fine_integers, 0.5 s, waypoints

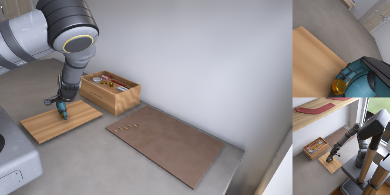R 366 191 28, 0 0 -100, 20 98 0, 31, tips 12 17 105, 18 61 106, 3 61 105. Base. Camera 80 -463 472, 70 55 -46, 65 -76 9
36600,19061,2792,3091,31220,11,3143,1239,1712,10489,1754,6143,10550,321,6087,10528,0,0,0

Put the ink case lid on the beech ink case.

36605,19057,2796,3096,31220,17,1376,1247,2449,10496,1753,5031,10556,323,5152,10531,22,-27,0
